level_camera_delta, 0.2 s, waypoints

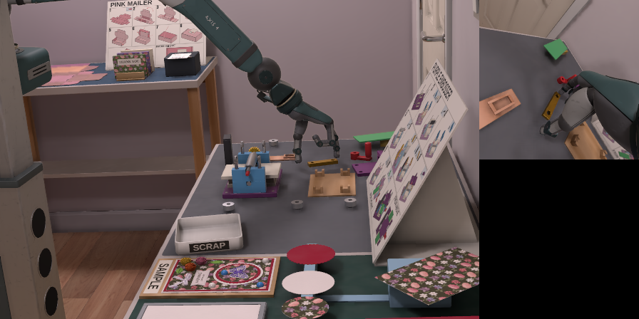R 142 565 1800, 2 100 -9, 98 -1 19, 53, tips 15 0 124, 15 92 126, 6 43 74. Base. Camera 591, -2 30 95, 100 8 0

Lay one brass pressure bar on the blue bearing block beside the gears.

R511496503500500500503t500498500i500502500m500500500 B500500500
